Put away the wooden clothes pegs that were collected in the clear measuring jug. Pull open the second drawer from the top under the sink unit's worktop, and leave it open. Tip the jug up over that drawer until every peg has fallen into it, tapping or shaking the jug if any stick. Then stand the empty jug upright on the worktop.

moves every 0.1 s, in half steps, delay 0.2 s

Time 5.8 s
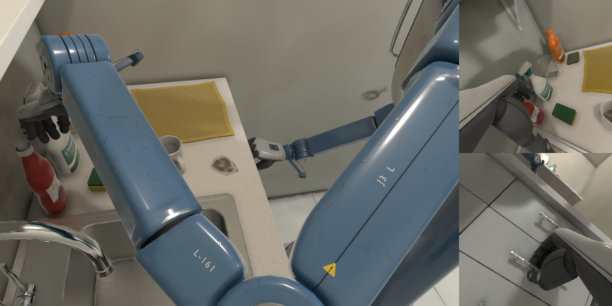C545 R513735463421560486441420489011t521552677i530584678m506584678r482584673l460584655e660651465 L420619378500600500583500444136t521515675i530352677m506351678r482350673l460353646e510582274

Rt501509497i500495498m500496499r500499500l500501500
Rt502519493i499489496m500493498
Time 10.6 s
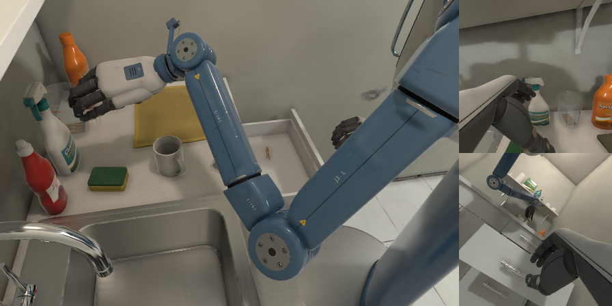C545 R619722484421560486441420489030t521541677i530592678m506592678r482593673l461595656e735619473 L422621422448579532580532551132t522510677i530357678m506356678r482356673l461362650e528634328

R502498499 L495518545520468511500
L494518544520468511500
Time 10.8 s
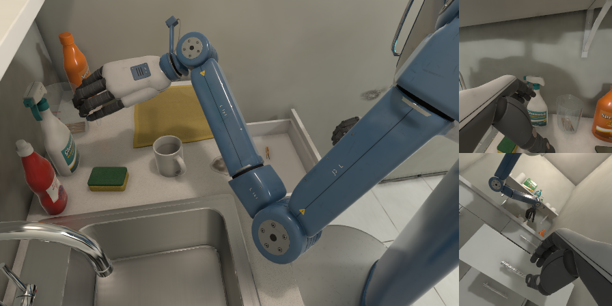C545 R619722484421560486441420489030t521541677i530592678m506592678r482593673l461595656e735619473 L421622427441575531572531562132t522510677i530357678m506356678r482356673l461362650e530637337

L494520542520468511500e514506586
L492522542520468511500e490494570
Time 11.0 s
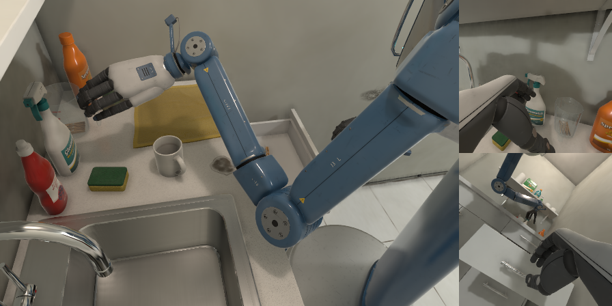C545 R619722484421560485441420489030t521541677i530592678m506592678r482593673l461595656e735619473 L420624431435570529563528572132t522510677i530357678m506356678r482356673l461362650e533640347

L489520541520466511500e481486567
L489522541520468511500e490486578
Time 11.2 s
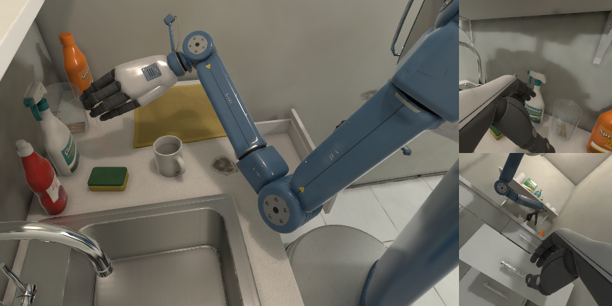C545 R619722484421560485441420489030t521541677i530592678m506592678r482593673l461595656e735619473 L419626436429566526553525581132t522510677i530357678m506356678r482356673l461362650e535641356

L488522541520468511500e503486587
L487524540522468510500e505484591
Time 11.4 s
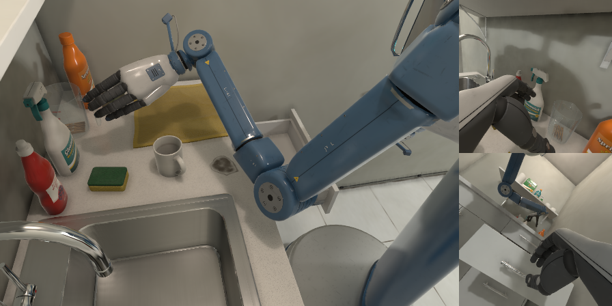C545 R619722484421560486441420489030t521541677i530592678m506592678r482593673l461595656e736619473 L418628440423561522541521589132t522510677i530357678m506356678r482356673l461362650e533639363

L487522540522468510500
L488524535519470509500
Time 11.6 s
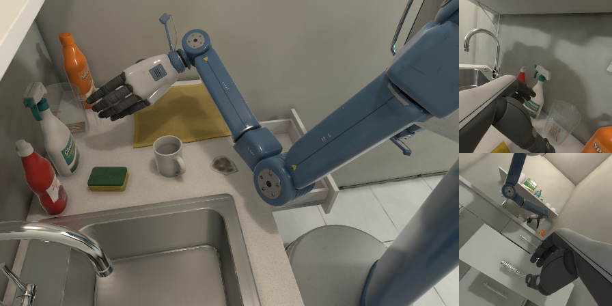C545 R619722484421560485441420489030t521541677i530592678m506592678r482593673l461595656e735619473 L416630445419556517530515594132t522510677i530357678m506356678r482356673l461362650e534638372

L487520531517474507500
L488516522514480506500
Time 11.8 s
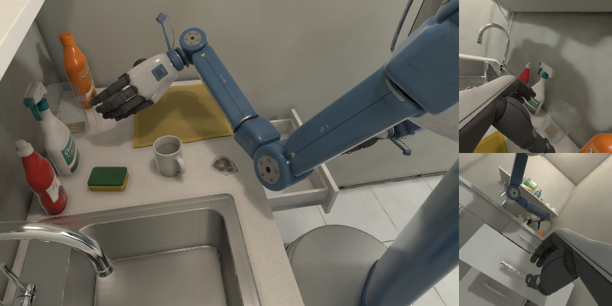C545 R619722484421560485441420489030t521541677i530592678m506592678r482593673l461595656e735619473 L414632449415551512518509598132t522510677i530357678m506356678r482356673l461362650e534636381

L492510515509486503500
L497504505504494501500
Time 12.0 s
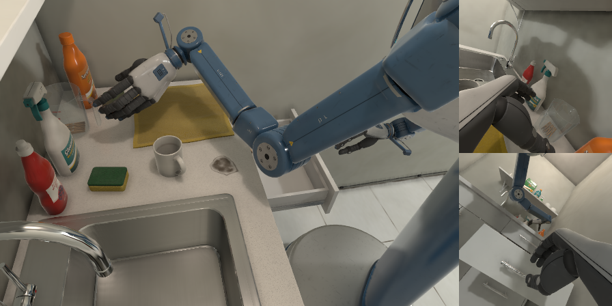C545 R619722484421560485441420489030t521541677i530592678m506592678r482593673l461595656e735619473 L413635452413548506509503600132t522510677i530357678m506356678r482356673l461362650e534633390

hold
hold
